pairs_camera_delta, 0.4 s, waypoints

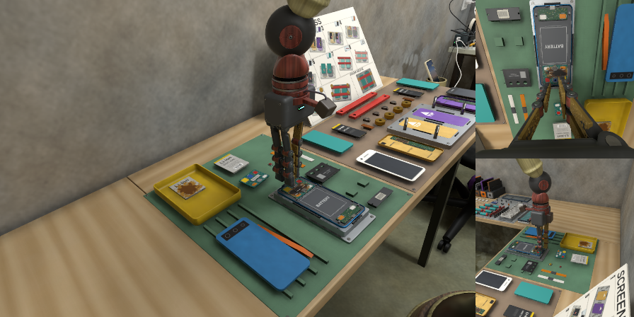R 109 27 674, 8 85 52, -74 40 -54, 18. Camera 437, -9 -85 -52

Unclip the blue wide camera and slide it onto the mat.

position x=+1 y=+8 z=+4 rotation rx=+0.0 ry=+0.1 rz=+0.1
